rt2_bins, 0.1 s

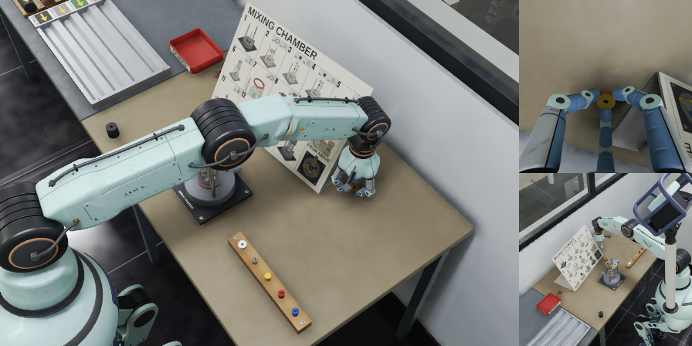R 653 -115 24, 0 1 -100, -1 100 1, 22, tips 0 -18 146, 17 10 146, -16 10 146. Base. Camera -9 -684 1235, 33 49 -81, 82 -57 -1

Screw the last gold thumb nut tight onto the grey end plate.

0 116 123 137 128 128 139 243 128 128 128 128 128 128 128 128 128 128 128 128
